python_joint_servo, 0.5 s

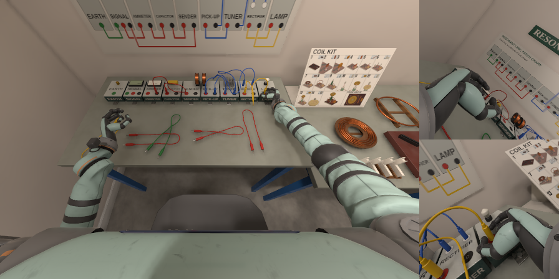R joints 44 31 -34 41 47 7 79, 715 -290 50, 68 68 -28, 71 -71 0, 11, tips 16 23 91, 14 55 91, 6 37 56. L joints -15 24 4 131 15 -23 112, 434 291 200, 76 -65 0, -65 -76 0, 11, tips 15 -23 90, 14 -57 91, 5 -37 62. Torso joints 285. Base. Head 0 55. Camera 106 0 577, 50 0 -87, 0 -100 0
right.servo_j([0.771, 0.544, -0.589, 0.724, 0.815, 0.124, 1.385])
right.gripper.move(0.011)
right.move_thumb(0.016, 0.023, 0.091)
right.move_index(0.014, 0.055, 0.091)
right.move_middle(0.006, 0.037, 0.056)
left.servo_j([-0.258, 0.418, 0.069, 2.279, 0.265, -0.406, 1.952])
left.gripper.move(0.011)
left.move_thumb(0.015, -0.023, 0.090)
left.move_index(0.014, -0.057, 0.091)
left.move_middle(0.005, -0.037, 0.062)
torso.move(0.285)
base.move(0.000, 0.000, 0.000)
head.move(0.001, 0.962)

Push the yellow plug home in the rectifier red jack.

right.servo_j([0.711, 0.565, -0.510, 0.821, 0.820, 0.065, 1.356])
right.gripper.move(0.012)
right.move_thumb(0.015, 0.022, 0.090)
right.move_index(0.014, 0.056, 0.091)
right.move_middle(0.005, 0.037, 0.062)
left.gripper.move(0.012)
left.move_thumb(0.014, -0.023, 0.090)
head.move(0.000, 0.960)
